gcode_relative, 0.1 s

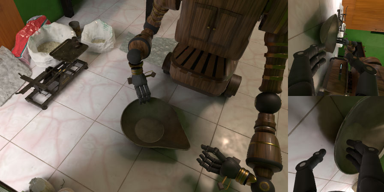R 354 -219 93, 27 33 -90, 56 71 43, 54, tips 0 -37 145, 23 36 147, 0 35 147, -23 35 147. L 534 167 155, -24 -95 -18, -4 -18 98, 55, tips 0 37 145, 23 -35 146, 0 -35 146, -23 -35 146. Camera 986 84 967, -58 -26 -77, -46 89 4

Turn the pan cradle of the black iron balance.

T1 G91 G1 X7.7 Y-14.2 Z9.0 A-1.5 B0.2 C1.3 S54.3
T2 G91 G1 X0.0 Y0.0 Z0.0 A0.0 B0.0 C0.0 S54.1
